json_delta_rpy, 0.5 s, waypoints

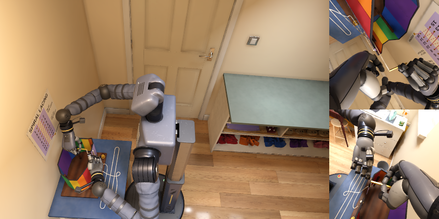R 442 26 385, -31 -9 -95, 3 99 -11, 0, tips 18 37 106, 19 52 108, 7 44 68, -10 42 60, -21 40 54. L 391 40 393, 33 -82 46, -17 43 89, 6, tips 17 -32 106, 18 -62 108, 7 -43 74, -10 -40 66, -22 -39 59. Base. Camera 46 649 1600, -4 -61 -79, -100 -3 7

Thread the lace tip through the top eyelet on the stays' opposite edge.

{"right": {"position": {"x": -4.3, "y": -3.1, "z": 22.7}, "rotation": {"roll": -0.5, "pitch": -1.0, "yaw": 0.0}, "thumb": {"thumb_x": 1.2, "thumb_y": 1.9, "thumb_z": -0.8}, "index": {"index_x": 0.6, "index_y": -3.0, "index_z": -2.0}, "middle": {"middle_x": 0.0, "middle_y": 0.0, "middle_z": -1.0}, "ring": {"ring_x": -0.1, "ring_y": 0.3, "ring_z": -0.3}, "little": {"little_x": -0.1, "little_y": 0.0, "little_z": 0.8}}, "left": {"position": {"x": 11.7, "y": -6.3, "z": 8.3}, "rotation": {"roll": -0.2, "pitch": -0.1, "yaw": 0.1}, "thumb": {"thumb_x": 0.0, "thumb_y": -0.1, "thumb_z": 0.0}, "index": {"index_x": 0.3, "index_y": 0.5, "index_z": 0.1}, "middle": {"middle_x": 0.0, "middle_y": -0.1, "middle_z": 0.0}, "ring": {"ring_x": 0.0, "ring_y": 0.0, "ring_z": -0.7}, "little": {"little_x": 0.2, "little_y": -0.1, "little_z": 0.0}}, "base": {"forward": -0.1, "left": 0.0, "turn_left": 0.0}}
